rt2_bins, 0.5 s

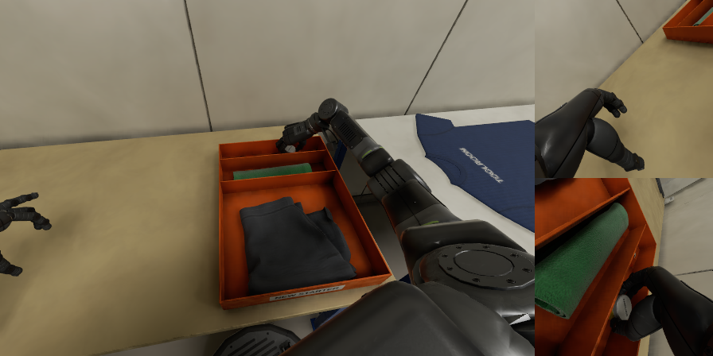R 600 -424 50, 35 -13 -93, 33 94 0, 37, tips 15 20 125, 24 72 125, 6 73 126, -10 43 56, -22 42 51. L 479 290 167, 15 -8 -98, -85 49 -17, 75, tips 15 4 125, 21 -85 125, 4 -86 125, -17 -145 97, -39 -124 85. Base. Head -28 46. Camera 78 -38 595, 59 -33 -74, -47 -88 2

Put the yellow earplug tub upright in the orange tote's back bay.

0 128 127 128 128 128 128 133 128 120 128 128 133 128 128 134 128 128 128 128 128 128 128 128 128 128 128 128 128 55 128 128 128 128 128 128 128 128 128 128 128 128 128 128 128 128 128 128 128 128
